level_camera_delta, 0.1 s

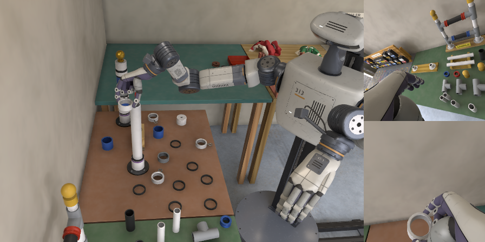R -167 643 947, -19 88 -43, -92 -1 40, 32, tips 15 15 125, 15 79 125, 6 45 65, -10 41 58, -22 42 52. L 303 599 495, 0 100 0, 73 0 68, 96, tips 15 12 123, 21 -106 124, 4 -106 125, -13 -107 122, -28 -104 102. Camera 1015, 3 61 80, 100 -5 0

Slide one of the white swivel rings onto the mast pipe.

R520500534499501500485t501508499i500493499m500500500r500500500l500500500 L500500500500500500500
